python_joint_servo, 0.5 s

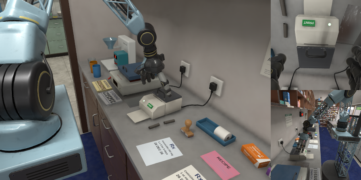R joints -70 42 -47 119 -117 -26 61, 615 320 156, 29 7 -96, -12 99 3, 143, tips 0 -83 178, 30 89 178, 0 84 179, -30 89 178. Torso joints 620. Camera 146 -476 613, 35 81 -46, 92 -40 -1
arm.servo_j([-1.214, 0.730, -0.817, 2.074, -2.034, -0.446, 1.073])
arm.gripper.move(0.143)
arm.move_thumb(0.000, -0.083, 0.178)
arm.move_index(0.030, 0.089, 0.178)
arm.move_middle(0.000, 0.084, 0.179)
arm.move_ring(-0.030, 0.089, 0.178)
torso.move(0.620)

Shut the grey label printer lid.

arm.servo_j([-1.286, 0.574, -0.881, 2.184, -2.104, -0.451, 1.098])
arm.gripper.move(0.152)
arm.move_thumb(0.000, -0.092, 0.176)
arm.move_index(0.030, 0.090, 0.178)
arm.move_middle(0.000, 0.090, 0.179)
arm.move_ring(-0.030, 0.090, 0.178)
